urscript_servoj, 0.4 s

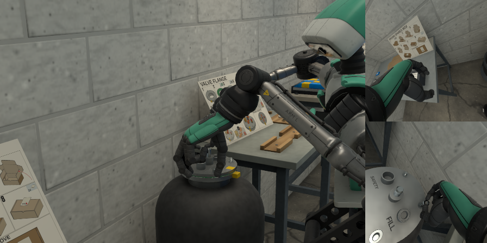R joints 116 65 -123 108 -108 39 -147, 537 -244 51, 0 0 -100, 94 34 0, 5, tips 18 32 106, 18 60 108, 6 45 64, -10 43 57, -21 41 52. L joints 135 114 -96 137 81 -90 31, 339 399 232, 0 -1 -100, -99 -17 1, 44, tips 15 -17 125, 24 -76 125, 6 -77 125, -10 -40 66, -22 -39 60. Torso joints 252. Base. Camera 90 1214 567, 33 -91 -26, -94 -33 -3
servoj([2.0161, 1.1311, -2.1513, 1.8917, -1.8803, 0.6835, -2.5612]) # right
rq_move(241) # right
set_thumb([0.018, 0.032, 0.106]) # right
set_index([0.018, 0.060, 0.108]) # right
set_middle([0.006, 0.045, 0.064]) # right
set_ring([-0.010, 0.043, 0.057]) # right
set_little([-0.021, 0.041, 0.052]) # right
servoj([2.3629, 1.9878, -1.6803, 2.3919, 1.4184, -1.5722, 0.5487]) # left
rq_move(138) # left
set_thumb([0.015, -0.017, 0.125]) # left
set_index([0.024, -0.076, 0.125]) # left
set_middle([0.006, -0.077, 0.125]) # left
set_ring([-0.010, -0.040, 0.066]) # left
set_little([-0.022, -0.039, 0.060]) # left
set_torso([0.252])
set_base([0.000, 0.000, 0.0000])

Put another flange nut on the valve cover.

servoj([2.0044, 1.1306, -2.1528, 1.8918, -1.8984, 0.6734, -2.5487]) # right
rq_move(249) # right
set_thumb([0.018, 0.033, 0.105]) # right
set_index([0.019, 0.057, 0.106]) # right
set_middle([0.006, 0.044, 0.066]) # right
set_ring([-0.010, 0.042, 0.059]) # right
set_ring([-0.010, -0.040, 0.067]) # left
set_little([-0.021, -0.040, 0.059]) # left
set_base([0.000, 0.000, 0.0001])
